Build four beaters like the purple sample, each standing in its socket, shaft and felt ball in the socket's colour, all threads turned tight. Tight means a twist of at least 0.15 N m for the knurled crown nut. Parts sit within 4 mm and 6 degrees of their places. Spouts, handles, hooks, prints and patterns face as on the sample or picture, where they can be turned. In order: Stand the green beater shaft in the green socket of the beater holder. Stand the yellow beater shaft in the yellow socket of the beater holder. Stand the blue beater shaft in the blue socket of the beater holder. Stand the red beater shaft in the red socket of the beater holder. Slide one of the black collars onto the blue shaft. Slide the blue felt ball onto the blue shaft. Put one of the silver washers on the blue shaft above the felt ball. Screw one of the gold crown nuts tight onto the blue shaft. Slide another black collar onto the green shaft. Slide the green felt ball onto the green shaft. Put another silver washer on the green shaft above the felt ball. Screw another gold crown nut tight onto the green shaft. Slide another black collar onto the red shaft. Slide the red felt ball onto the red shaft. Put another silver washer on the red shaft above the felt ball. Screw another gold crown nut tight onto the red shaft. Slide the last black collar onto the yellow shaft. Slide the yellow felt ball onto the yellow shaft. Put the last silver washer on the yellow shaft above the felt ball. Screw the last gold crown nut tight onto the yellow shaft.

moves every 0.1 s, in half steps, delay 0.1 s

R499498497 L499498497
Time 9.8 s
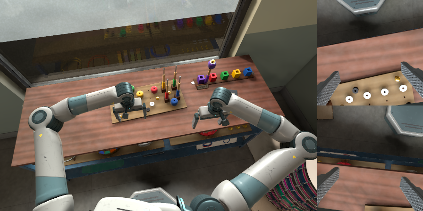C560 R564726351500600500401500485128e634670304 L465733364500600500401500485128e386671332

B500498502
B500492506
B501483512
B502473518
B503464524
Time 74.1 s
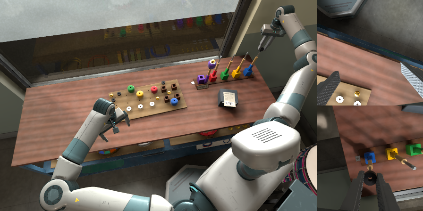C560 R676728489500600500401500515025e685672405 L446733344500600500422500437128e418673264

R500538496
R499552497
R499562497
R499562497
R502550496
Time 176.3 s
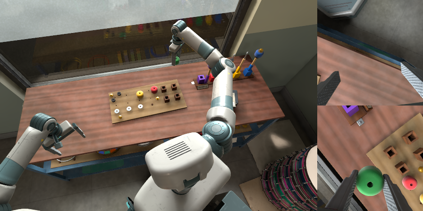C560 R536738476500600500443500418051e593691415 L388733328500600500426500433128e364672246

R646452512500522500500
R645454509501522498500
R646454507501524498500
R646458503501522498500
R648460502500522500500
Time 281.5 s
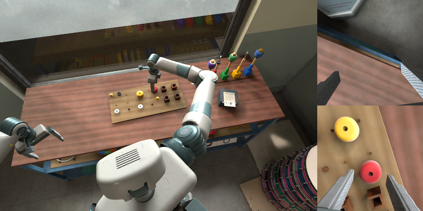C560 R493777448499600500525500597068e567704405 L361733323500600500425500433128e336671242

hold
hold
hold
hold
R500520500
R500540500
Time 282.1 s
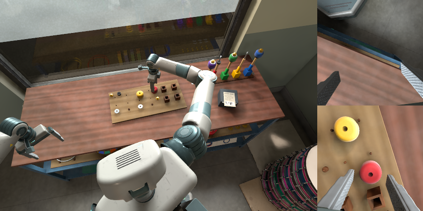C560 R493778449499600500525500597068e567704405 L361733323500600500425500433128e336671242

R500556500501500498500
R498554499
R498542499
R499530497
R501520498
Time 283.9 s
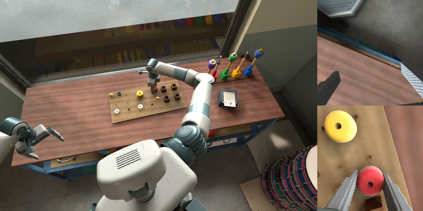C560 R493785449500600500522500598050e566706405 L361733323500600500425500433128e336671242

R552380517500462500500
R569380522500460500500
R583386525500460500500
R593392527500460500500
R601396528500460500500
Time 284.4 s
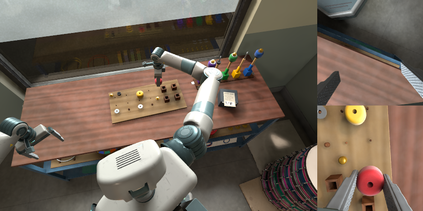C560 R504763453500600501496499600050e576694404 L361733323500600500425500433128e336671242

R606404526498460499500
R612408526498458499500
R615414525500458500500
R618418524500458500500
R620422523500460500500
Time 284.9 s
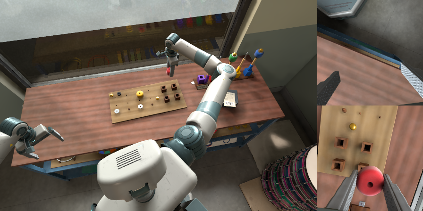C560 R526745459499600500468500595050e589684399 L361733323500600500425500433128e337671242

R623426522500460500500
R627428521501460498500
R628434520501460498500
R631438517501458498500
R633442517501458498500
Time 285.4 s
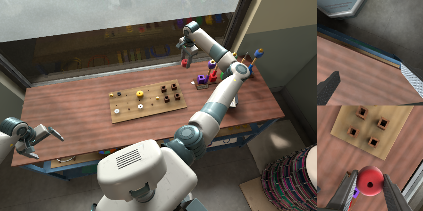C560 R550731464499600500443500582050e599676393 L361733323500600500425500433128e336671242

R636446516500458500500
R636452516501460498500
R638458517501460498500
R639468520501460498500
R640476522501460498500
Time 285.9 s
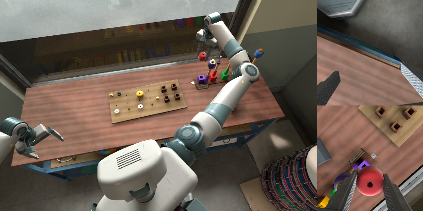C560 R577721468499600500423500563050e604672389 L361733323500600500425500433128e336671242

R634490526501458498500
R624502531501458498500
R598512531501458498500
R570516529501460498500
R540514518
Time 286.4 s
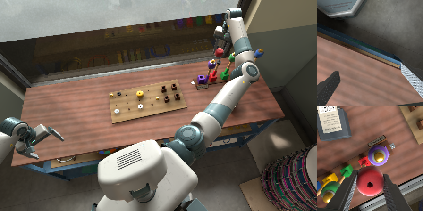C560 R602721474499600499408499539050e601673392 L361733323500600500425500433128e336671242

R518506509501484498500
hold
hold
hold
hold
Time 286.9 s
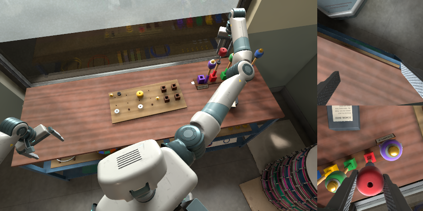C560 R605722476500600499405500530050e599673393 L361733323500600500425500433128e336671242

R500506496503500499500
R498516495
R500520494
R500520496
R500522496
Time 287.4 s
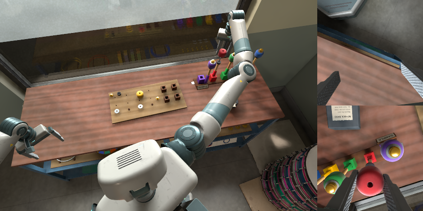C560 R605725476500600500405500530050e601673392 L361733323500600500425500433128e336671242

R500528496
R500542496
R500554496
R500556496
R500550496
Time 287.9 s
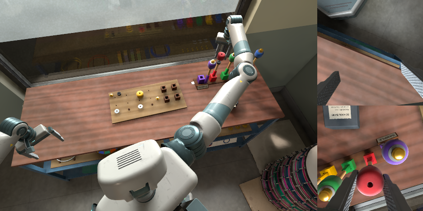C560 R605734476500600500405500530050e602674391 L361733323500600500425500433128e336671242

R499536497
R499522497
R499510497
hold
hold
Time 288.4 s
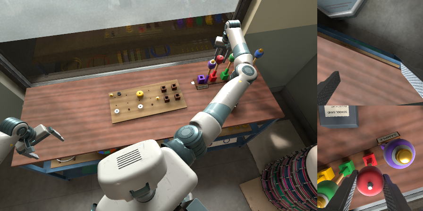C560 R605739476500600500405500530050e603675390 L361733323500600500425500433128e336671242

hold
R500500496500500500518
hold
hold
hold
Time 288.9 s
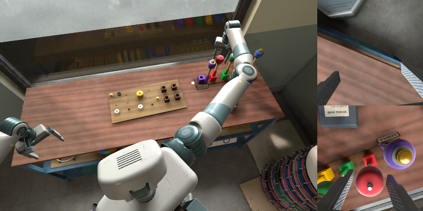C560 R605740476500600500405500530068e603675390 L361733323500600500425500433128e337671242

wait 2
R499472497
R498444495
R492408484
R480388468500500500482
R462392439
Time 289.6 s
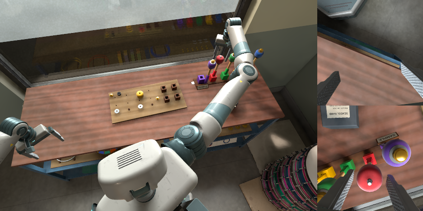C560 R604729474500600500405500530051e604673389 L361733323500600500425500433128e336671242

R440412413
R421444392
R407470383e565454425
R397492381
R390506382
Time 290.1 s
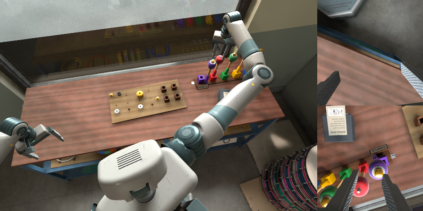C560 R592717458501600501405501530050e616663376 L361733323500600500425500433128e337671242

R386518387
R384524392
R382528398
R378530403
R375534410
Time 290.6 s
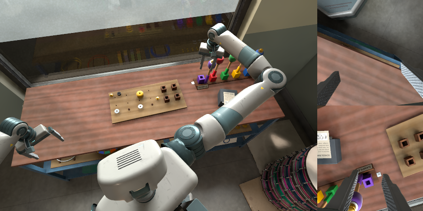C560 R569721438501600501405501530050e620660370 L361733323500600500425500433128e337671242

R371538413e481524531
R369542419
R367544424
R366544431
R365544434
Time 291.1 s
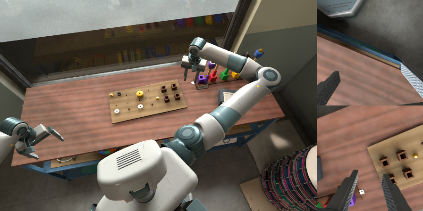C560 R544729422501600500405501530050e615665378 L361733323500600500425500433128e337671242

R365546439499498502500
R364548443
R363548449
R361548454
R359550458
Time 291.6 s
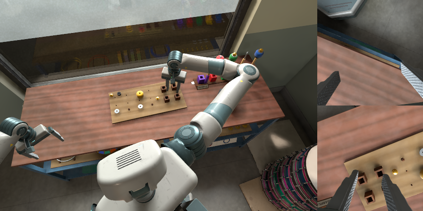C560 R517739411501600500404501529050e597678394 L361733323500600500425500433128e337671242

R360552463
R360552467e362574565
R359552471
R358552477
R357554481
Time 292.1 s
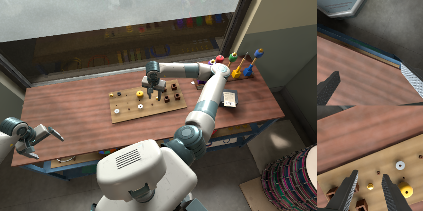C560 R489749405501600500404501529050e571693407 L361733323500600500425500433128e337671242

R359554486
R357554490
R358556494
R359556497
R359558501
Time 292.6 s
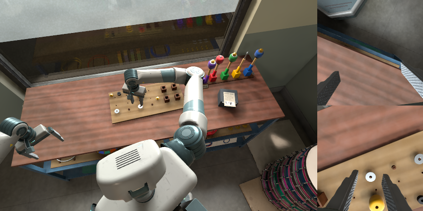C560 R461761403501600499404501529050e542705411 L361733323500600500425500433128e336671242

R361558506
R367560509
R376560508
R401554505
R428544503
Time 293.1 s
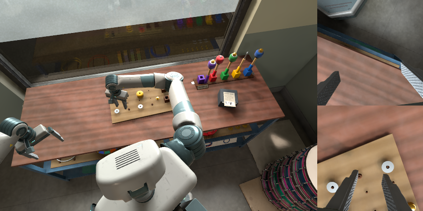C560 R434773405501600499404501529050e517711407 L361733323500600500425500433128e336671242

R459528501
hold
hold
hold
hold
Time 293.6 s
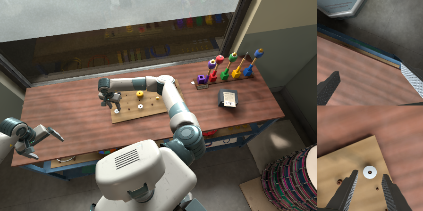C560 R427778405500600500404500529050e512713406 L361733323500600500425500433128e336671242

hold
hold
R502498501
R504500502
hold
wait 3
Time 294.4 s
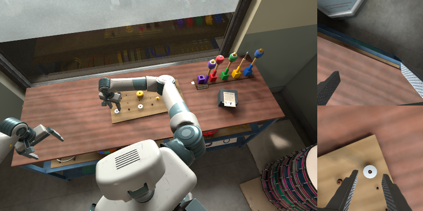C560 R427778405500600500404500529050e512713406 L361733323500600500425500433128e336671242

R502516501
R502534501
R503548499
R501546498
R503538499
R501528498
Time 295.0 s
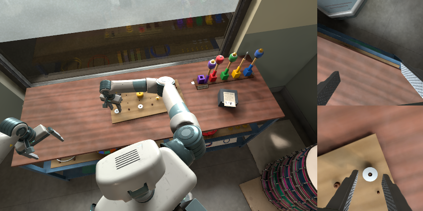C560 R427785405500600500404500529050e512716405 L361733323500600500425500433128e336671242

R503516499
R501510498
hold
hold
hold
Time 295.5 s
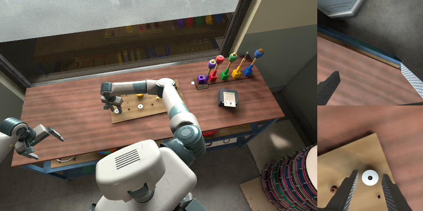C560 R427788405500600500404500529050e512717404 L361733323500600500425500433128e336671242

R503498499500500500460
R503498499500500500460
R503498499500500500460
R502498501500500500490
R500498500500500500490
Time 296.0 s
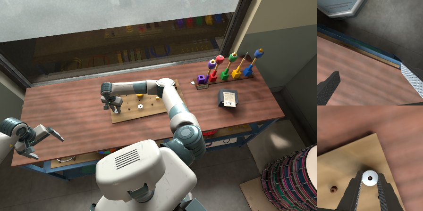C560 R427788405500600500404500529031e512717404 L361733323500600500425500433128e336671242

R501498498500500500490
hold
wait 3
R504474500
R509450504
R531418515
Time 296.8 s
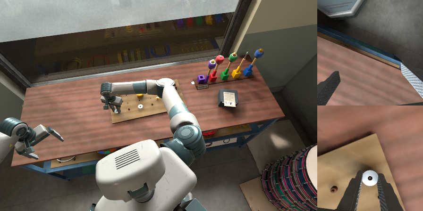C560 R427786405500600500404500529031e513716405 L361733323500600500425500433128e336671242

R557400525
R582394538
R599396542
R610402547
R614408548
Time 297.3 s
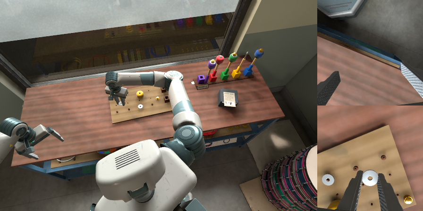C560 R442766412500600500404500529031e527706411 L361733323500600500425500433128e336671242

R619414548
R621418547
R626422547
R628424547
R629428548
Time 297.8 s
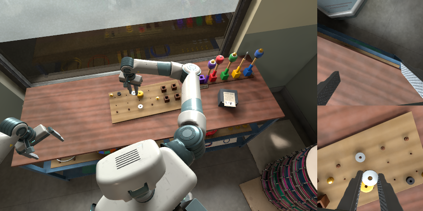C560 R466750422500600500404500529031e550696412 L361733323500600500425500433128e336671242

R630432546
R630436546
R631438544
R633440545
R635442544
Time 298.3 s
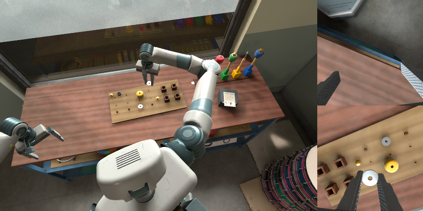C560 R492738432500600500404500529031e572686408 L361733323500600500425500433128e336671242

R637446545
R637448545
R638452543
R640454544
R640458544
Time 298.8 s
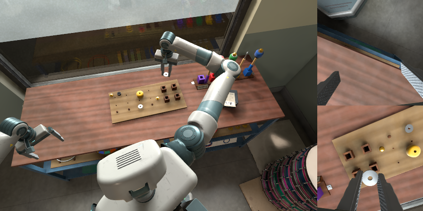C560 R519728441500600500404500529031e591678399 L361733323500600500425500433128e336671242

R642460545
R642464543
R642468543
R642472543
R644474545
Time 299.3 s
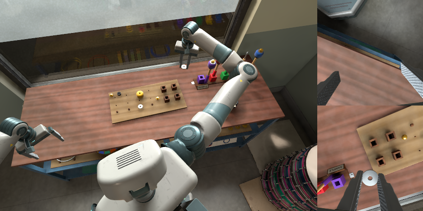C560 R550721451500600499404500529031e604672389 L361733323500600500425500433128e337671242

R644480545
R645484546
R645490548
R644496550
R641502553503502499500
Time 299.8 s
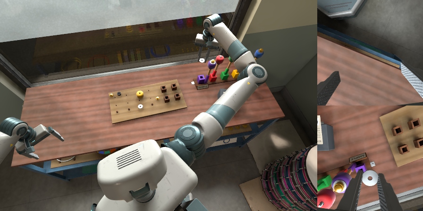C560 R575719460499600499404500529031e609669384 L361733323500600500425500433128e336671242

R639510556
R630520562
R619528563
R593532557
R567528547
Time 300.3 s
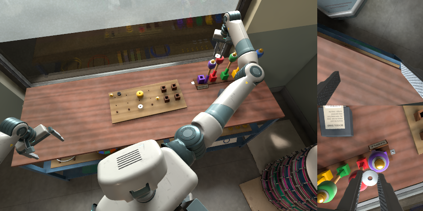C560 R601723472498600500405499530031e605671388 L361733323500600500425500433128e336671242

R538518528
R518508514
R505502504501500498500
hold
hold
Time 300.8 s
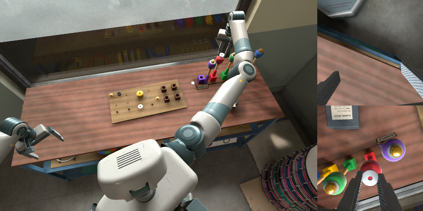C560 R606726476500600500405500530031e600673392 L361733323500600500425500433128e336671242

hold
hold
hold
R498496495
R497494492
hold
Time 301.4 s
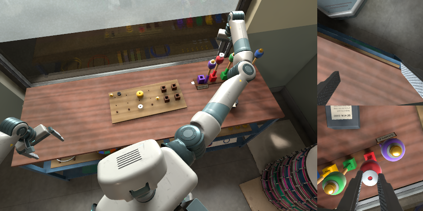C560 R606726476500600500405500530031e600673392 L361733323500600500425500433128e336671242

hold
R498496495
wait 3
R502500496
R502504496
R502508496
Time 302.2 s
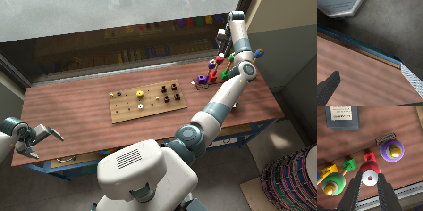C560 R605726476500600500405500530031e601673392 L361733323500600500425500433128e336671242

R500512496
R500514496
R500516496
R500516496
R500514496
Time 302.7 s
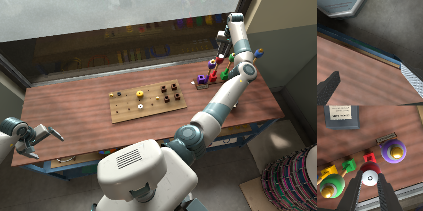C560 R605730476500600500405500530031e601673391 L361733323500600500425500433128e336671242

R500510496
hold
hold
hold
R501500498500500500520
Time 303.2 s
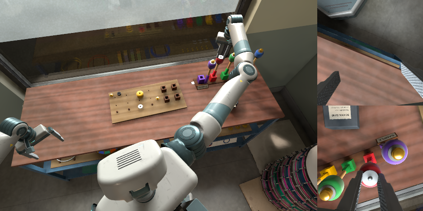C560 R605731476500600500405500530031e602673391 L361733323500600500425500433128e336671242

hold
hold
hold
hold
hold
R493474495500496500500
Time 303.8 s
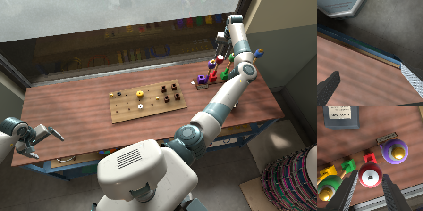C560 R605731476500600500405500530051e602674391 L361733323500600500425500433128e336671242

R483454493500494500500
R449438488500490500500
R411436479500490500489
R379446473500490500500
R362460468500490500500
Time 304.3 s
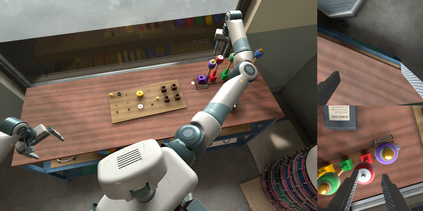C560 R597723474500600500403500525040e602672391 L361733323500600500425500433128e336671242

R354476467500490500500
R349488467500490500500
R349496467499490502500
R348502466499490502500
R348506466499490502500
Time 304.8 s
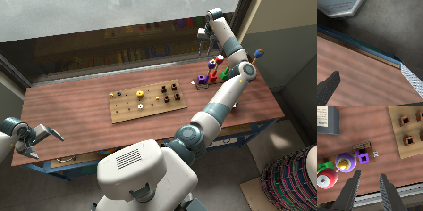C560 R569719469501600500402501519040e599674393 L361733323500600500425500433128e336671242

R349510467499490502500e453514535
R349514467499490502500
R351518468499490502500
R351522468499490502500
R353526468499490502500
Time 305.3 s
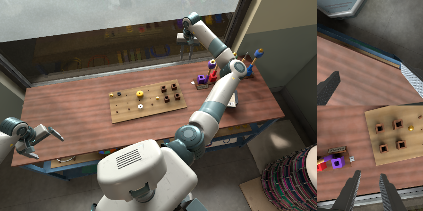C560 R539722463501600500401501512040e589677400 L361733323500600500425500433128e336671242

R353528468499490502500
R354532467499490502500
R354534467500490500500
R356536467500490500500
R356538467502490501500
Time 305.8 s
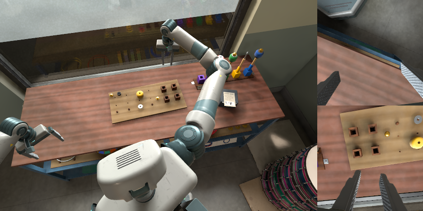C560 R507729457501600500400501505040e572684408 L361733323500600500425500433128e336671242

R358542468501488503500
R358544468501488503500
R359548469500490500500
R359550469500490500500
R360552471500490500500
